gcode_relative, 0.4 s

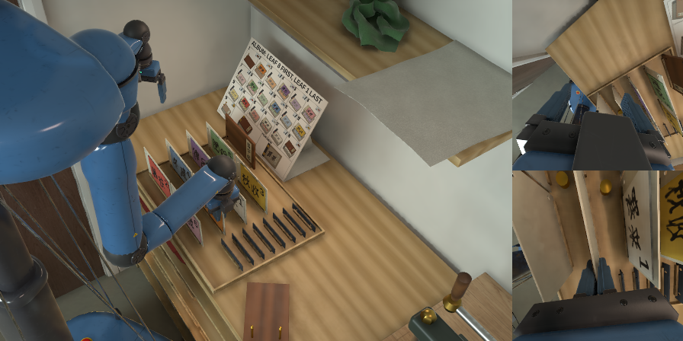R 384 -249 882, 11 13 -98, 87 -50 3, 9. L 596 125 1026, 0 0 -100, 26 -96 0, 94. Base. Camera -505 -810 2136, 62 31 -72, 46 -89 1

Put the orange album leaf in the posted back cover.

T1 G91 G1 X-0.6 Y-3.3 Z33.7 A-1.1 B0.2 C1.1 S0.0
